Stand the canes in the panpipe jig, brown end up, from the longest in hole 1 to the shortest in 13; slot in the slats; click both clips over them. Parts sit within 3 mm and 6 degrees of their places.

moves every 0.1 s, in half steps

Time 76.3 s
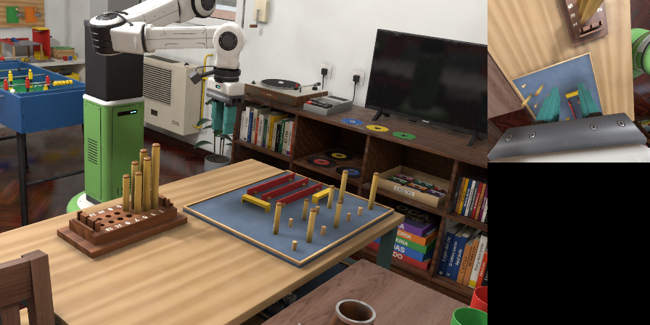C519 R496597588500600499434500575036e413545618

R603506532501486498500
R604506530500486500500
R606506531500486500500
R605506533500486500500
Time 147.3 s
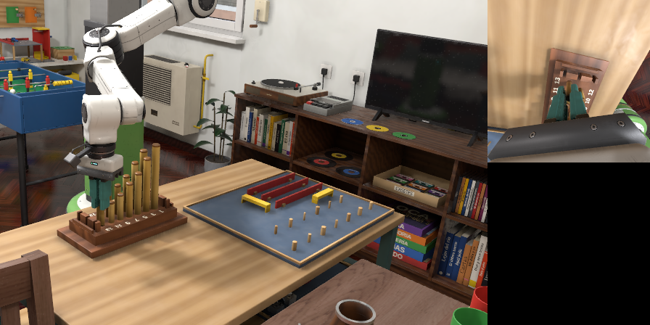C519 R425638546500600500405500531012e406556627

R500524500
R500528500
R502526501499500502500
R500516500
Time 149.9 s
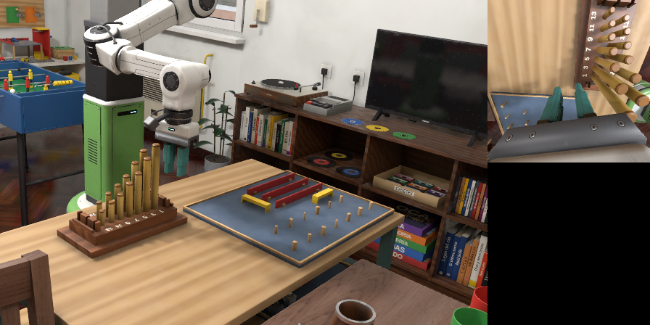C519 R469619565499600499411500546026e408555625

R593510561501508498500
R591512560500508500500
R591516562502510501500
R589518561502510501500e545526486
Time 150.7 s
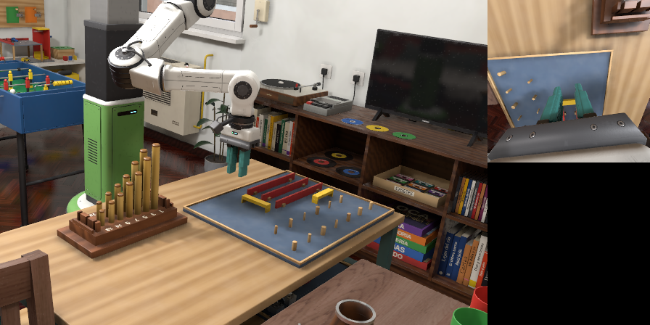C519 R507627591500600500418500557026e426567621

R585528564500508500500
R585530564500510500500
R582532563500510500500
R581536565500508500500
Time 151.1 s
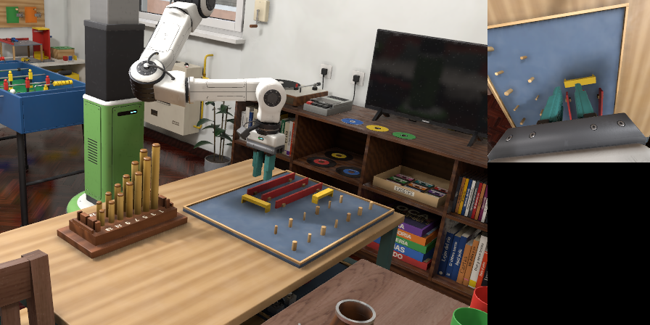C519 R525633604499600500422499562026e441575621

R573546558500508500500
R558560546498506499500
R536562530499504497500
R516552514
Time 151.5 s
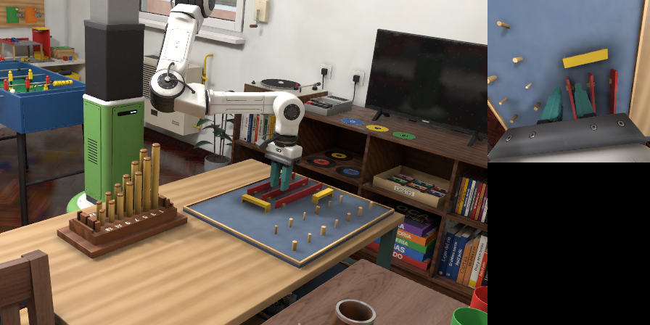C519 R537645614499600500424500566026e452582624

R503534503
hold
R500502500500500500500
hold
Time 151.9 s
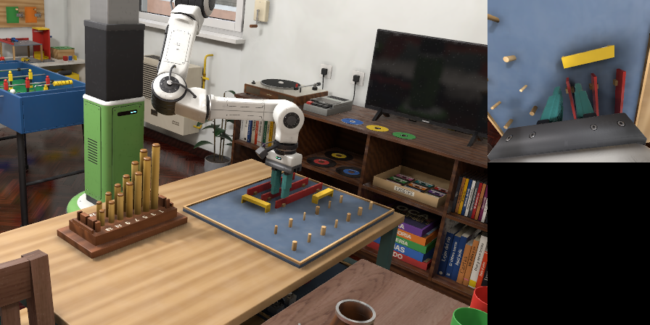C519 R537649614500600500425500566026e453584625

hold
R498510499
R498522499500500500474
R500526500
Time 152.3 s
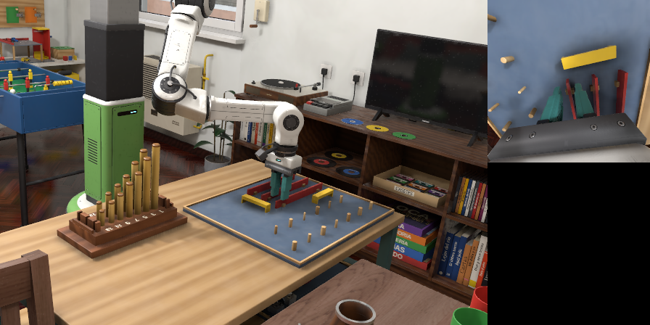C519 R537651614500600500425500566026e453584626

R500522500
R499514502
R499504502
hold
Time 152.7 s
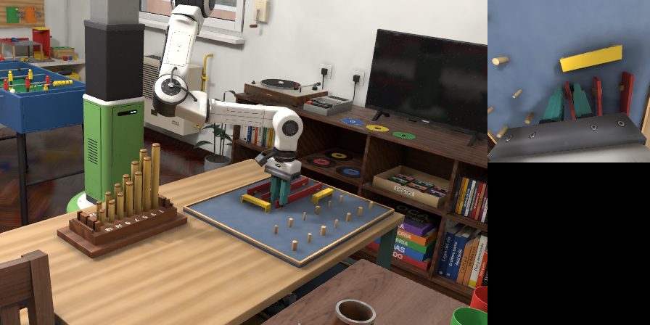C519 R537655614500600500425500566017e453585627

hold
hold
hold
hold
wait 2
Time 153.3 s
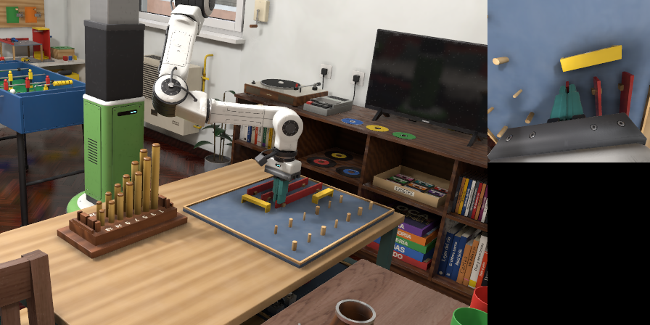C519 R537655614500600500425500566005e453585627

R500478500
R498454499e493482485
R492428497e485472478
R481412493
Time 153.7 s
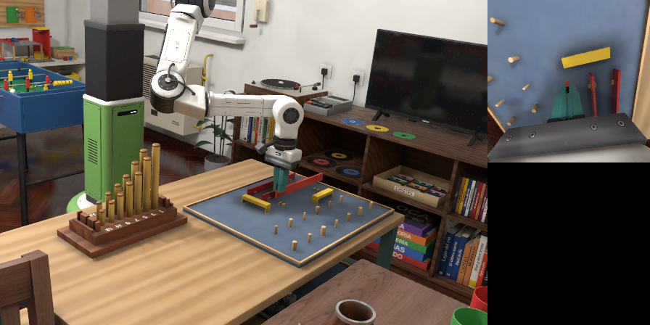C519 R536644614500600499425501566005e452582624

R455410482
R431420473
R416430468
R410436468
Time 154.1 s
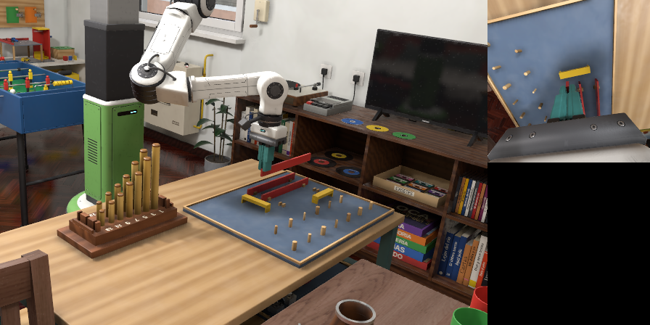C519 R522627608500600499425501566005e439576622

R408438465499500502500e415444493
R406438465e415426489
R407440463e415434500
R407442463
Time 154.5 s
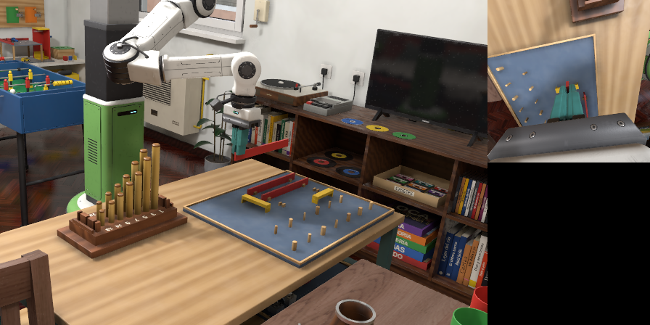C519 R502614601500600499425501566005e421564621

R405444462
R403446462499500502500
R404450460
R403454457
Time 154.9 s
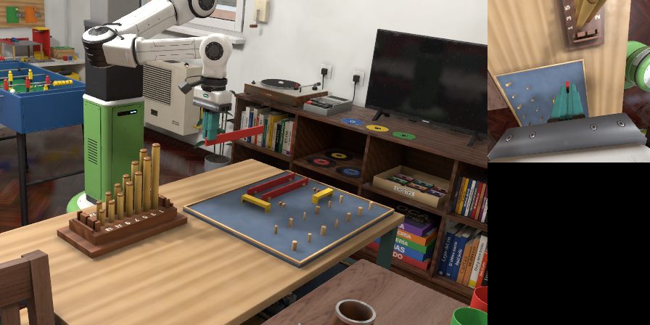C519 R485604594499600498424501566005e406555627

R402456455
R402458455
R402462455
R402466453499500502500e460462528
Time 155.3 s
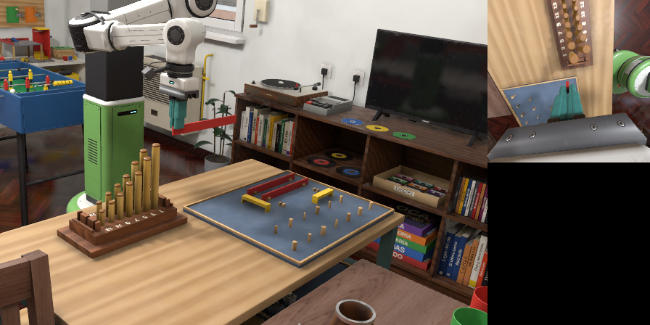C519 R461595583499600499425500566005e395548634

R401468450e465464526
R401470450e470468525
R400476446e476472521
R402480440497500501500
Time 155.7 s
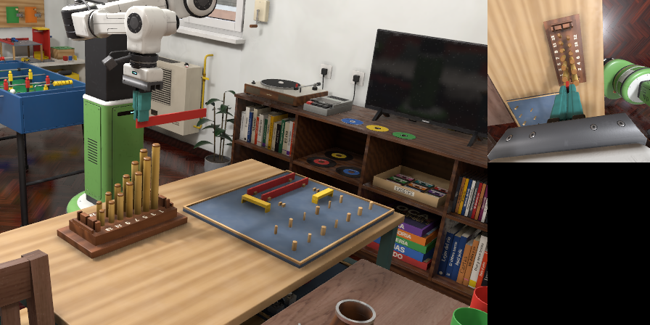C519 R440589572499600498424500565005e388541639

R406486435
R413494429
R424510420
R436528416e528492463
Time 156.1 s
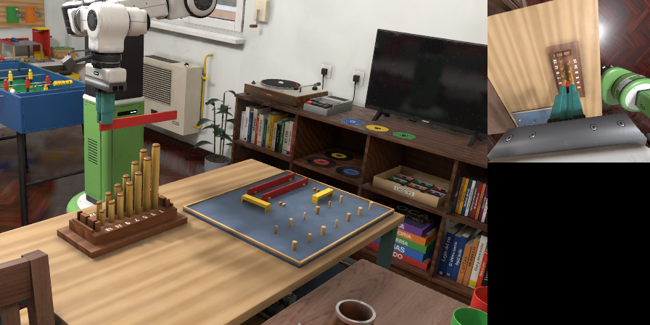C519 R423590556499600498424500565005e389538637

R459550424
R479570440497502503500
R495590466e534554482
R500598489
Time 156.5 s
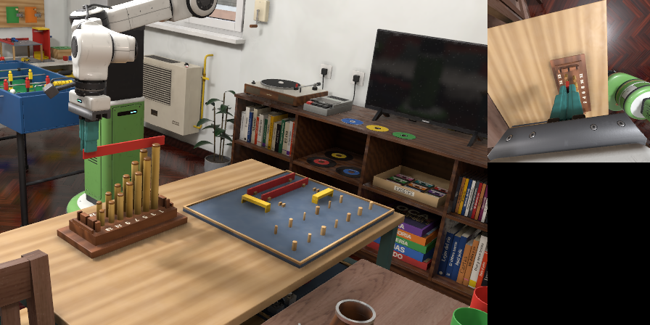C519 R418603546498600497425500566005e397543630

R503590499
R504576501
R504568501
R502566501
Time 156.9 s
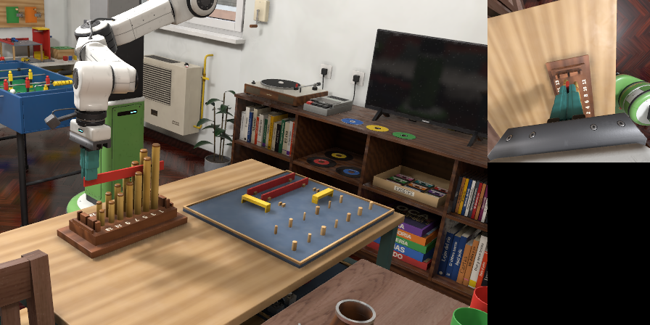C519 R418620546497600497425500566005e400552631

R500564500
R500564500
R502556501
R502544501
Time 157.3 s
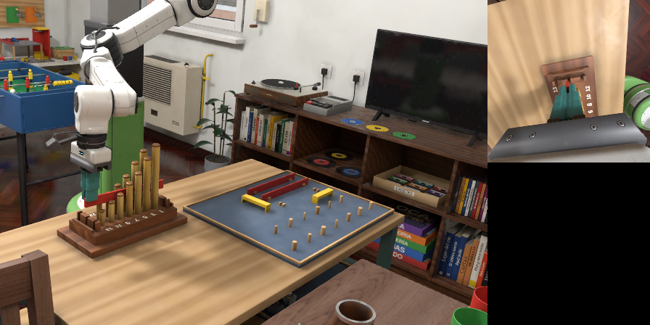C519 R418633546498600497425500566005e404559630

R499524502
hold
R500500500
hold
hold
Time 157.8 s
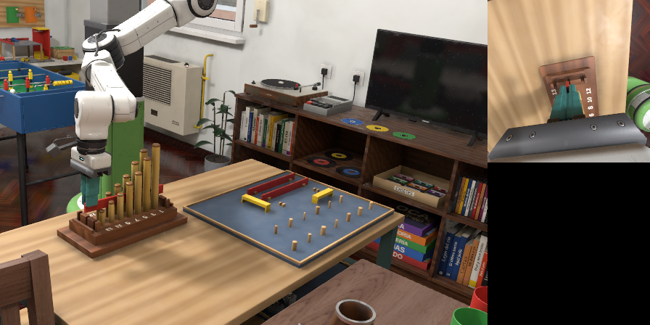C519 R418636546497600497425500566005e405560630

R500504500e499494496
R498508499502498501500
R498512499
R500518500
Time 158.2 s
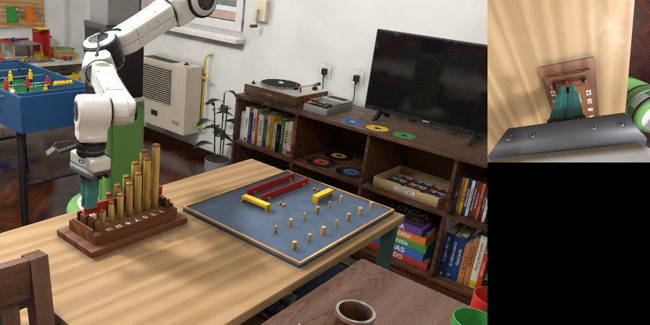C519 R418639546497600498424499566005e406560630

R502520501
R500520500
R500518500
R499518502
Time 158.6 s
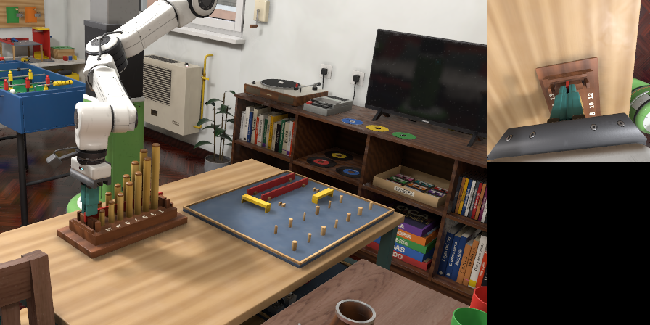C519 R418643546497600498424499565005e408561629

hold
hold
hold
R500500500500500500510
R500500500500500500508
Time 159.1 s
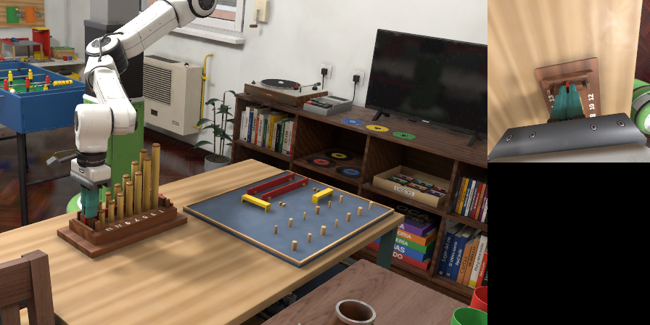C519 R418644546497600498425499566005e408562629

hold
hold
R500494500
R500476500
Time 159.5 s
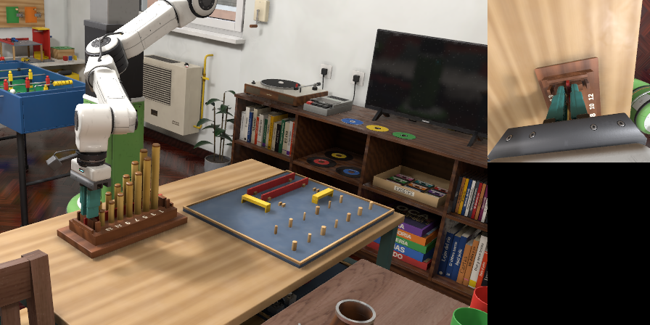C519 R418643546497600498425499566013e408562629

R504454499500500500513
R522432504
R546422508
R570426512e486474497
